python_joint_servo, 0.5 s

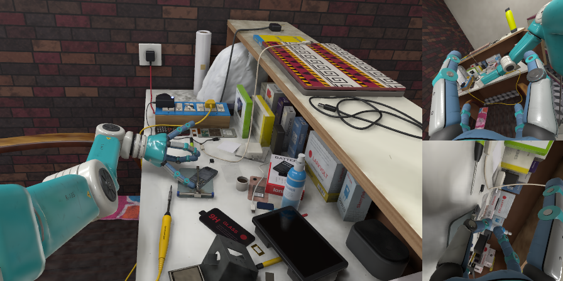R joints 55 17 -5 30 -56 -90 128, 589 -535 52, -2 -98 -22, -49 -18 85, 7, tips 0 -10 123, 96 0 108, 0 10 123, -82 0 119. L joints 37 45 -15 137 -82 46 -86, 335 64 327, 8 -99 -7, -95 -10 31, 126, tips 0 73 123, 73 0 123, 0 -73 123, -73 0 123. Torso joints 363. Camera -131 -443 528, 85 -16 -51, -14 -99 7
right.servo_j([0.967, 0.300, -0.084, 0.528, -0.978, -1.573, 2.231])
right.gripper.move(0.007)
right.move_thumb(0.000, -0.010, 0.123)
right.move_index(0.096, 0.000, 0.108)
right.move_middle(0.000, 0.010, 0.123)
right.move_ring(-0.082, 0.000, 0.119)
left.servo_j([0.650, 0.792, -0.257, 2.386, -1.430, 0.803, -1.492])
left.gripper.move(0.126)
left.move_thumb(0.000, 0.073, 0.123)
left.move_index(0.073, 0.000, 0.123)
left.move_middle(0.000, -0.073, 0.123)
left.move_ring(-0.073, 0.000, 0.123)
torso.move(0.363)

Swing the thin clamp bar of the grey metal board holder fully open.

right.servo_j([0.915, 0.300, -0.066, 0.621, -0.940, -1.566, 2.220])
right.gripper.move(0.013)
right.move_thumb(0.000, -0.013, 0.123)
right.move_middle(0.000, 0.013, 0.124)
right.move_ring(-0.117, 0.000, 0.080)
left.servo_j([0.657, 0.791, -0.260, 2.383, -1.433, 0.803, -1.487])
torso.move(0.362)
